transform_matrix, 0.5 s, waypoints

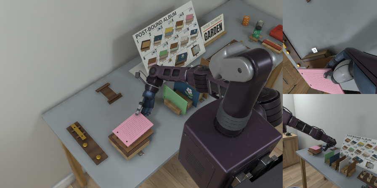R 479 -9 889, -54 84 -6, 10 -1 -100, 0, tips 12 34 104, 18 46 105, 2 45 104, -10 43 102, -23 43 92. Base. Camera -155 359 1895, 55 -34 -77, -53 -85 0
matrix: 0.836 0.096 -0.540 0.479 0.543 -0.012 0.839 -0.009 0.074 -0.995 -0.063 0.889; gripper: 0.000; thumb: 0.012 0.034 0.104; index: 0.018 0.046 0.105; middle: 0.002 0.045 0.104; ring: -0.010 0.043 0.102; little: -0.023 0.043 0.092
base: 0.000 0.000 0.000

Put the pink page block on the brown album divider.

matrix: 0.837 0.096 -0.539 0.477 0.542 -0.013 0.840 -0.004 0.074 -0.995 -0.063 0.878; thumb: 0.009 0.061 0.089; index: 0.016 0.028 0.097; middle: 0.004 0.038 0.101; ring: -0.010 0.038 0.100
